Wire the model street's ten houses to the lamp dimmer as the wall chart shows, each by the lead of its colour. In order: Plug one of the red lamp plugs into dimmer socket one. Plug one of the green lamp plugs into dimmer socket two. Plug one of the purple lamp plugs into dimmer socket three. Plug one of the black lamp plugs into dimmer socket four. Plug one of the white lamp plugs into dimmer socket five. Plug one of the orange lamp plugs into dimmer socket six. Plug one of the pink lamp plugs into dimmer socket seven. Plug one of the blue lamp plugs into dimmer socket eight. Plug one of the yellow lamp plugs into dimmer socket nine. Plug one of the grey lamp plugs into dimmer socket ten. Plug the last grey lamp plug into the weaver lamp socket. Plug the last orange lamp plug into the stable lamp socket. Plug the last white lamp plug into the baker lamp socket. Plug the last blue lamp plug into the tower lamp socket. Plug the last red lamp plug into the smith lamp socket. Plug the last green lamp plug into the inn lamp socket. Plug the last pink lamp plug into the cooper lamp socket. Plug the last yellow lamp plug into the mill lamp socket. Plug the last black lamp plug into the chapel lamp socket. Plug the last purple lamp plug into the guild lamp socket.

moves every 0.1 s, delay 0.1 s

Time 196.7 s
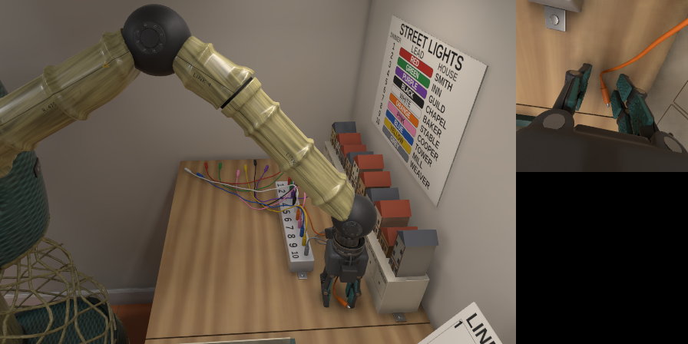C534 R550675387500600498600500497044e459542412

hold
R500498501500500500487
R501497501500500500475
hold
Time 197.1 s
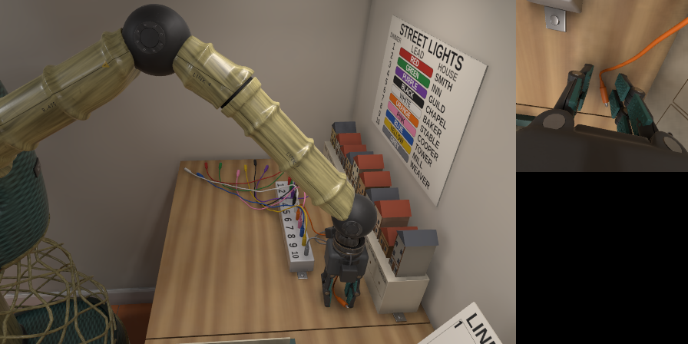C534 R550674387500600498600500497019e459542412

hold
hold
R500499500500500500490
hold
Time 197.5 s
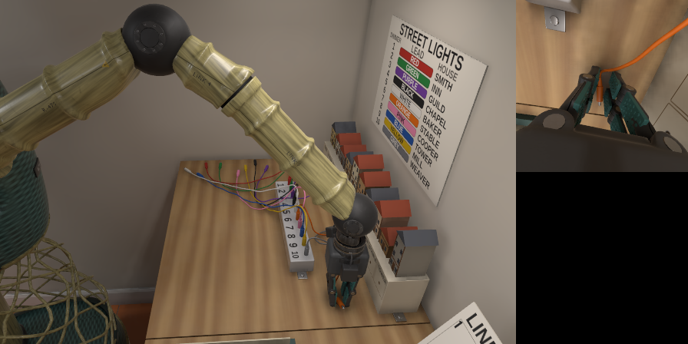C534 R550674387500600498600500497011e459542412

hold
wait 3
R500501501
R500503501
R500505501
